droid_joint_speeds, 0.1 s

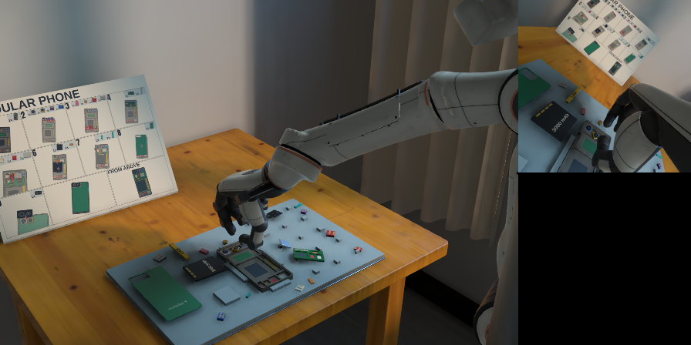R joints -32 -1 123 -42 23 41, 545 277 795, 10 2 -100, 96 27 10, 8, tips 24 46 155, 25 88 157, 8 62 106, -14 57 94, -30 56 84. Torso joints 283. Camera -494 671 1511, 82 -35 -45, -39 -92 0

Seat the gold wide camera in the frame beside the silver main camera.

[0.22, -0.01, 0.04, 1.36, -0.42, -1.62, 0.94, 0.000, 0.000, 0.000, 0.000, 0.000, 0.000, 0.000, 0.000, 0.000, 0.000, 0.000, 0.000, 0.000, 0.000, 0.000, 0.000]
